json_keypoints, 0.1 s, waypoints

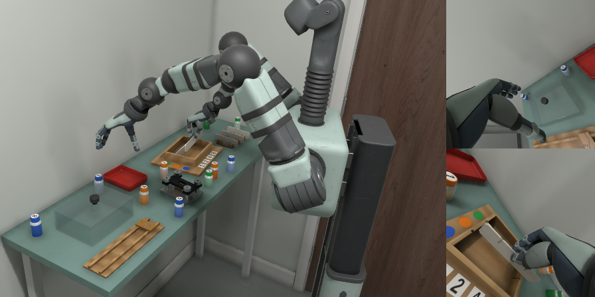R 443 -456 101, 2 -7 -100, 97 -24 4, 0, tips 12 34 104, 20 45 105, 5 46 105, -9 35 48. L 561 29 271, 0 0 -100, -100 0 0, 81, tips 13 10 103, 18 -89 104, 3 -89 105, -11 -90 102. Base. Camera 157 1059 825, 10 -89 -45, -99 -15 8
{"right": {"points": [440.4, -447.4, 220.2, 433.6, -454.0, 100.2, 453.0, -458.8, 101.0], "thumb": [12.1, 34.4, 104.4], "index": [20.1, 45.2, 105.4], "middle": [4.8, 45.8, 104.9], "ring": [-8.6, 35.5, 47.6]}, "left": {"points": [561.6, 28.9, 390.7, 511.0, 29.1, 270.8, 611.6, 29.1, 270.6], "thumb": [12.6, 10.3, 103.3], "index": [17.8, -89.0, 104.3], "middle": [3.4, -89.5, 105.3], "ring": [-10.6, -90.1, 102.1]}, "base": [0.0, 0.0, 0.000]}

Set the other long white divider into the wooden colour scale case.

{"right": {"points": [442.1, -444.4, 212.5, 434.8, -450.7, 92.4, 455.2, -455.6, 93.3], "thumb": [13.4, 44.9, 100.5], "index": [19.3, 40.2, 103.2], "middle": [4.6, 41.5, 102.8], "ring": [-8.5, 33.7, 49.1]}, "left": {"points": [561.8, 29.1, 390.8, 511.4, 29.2, 270.9, 612.0, 29.2, 270.8]}, "base": [0.5, 0.1, 0.001]}
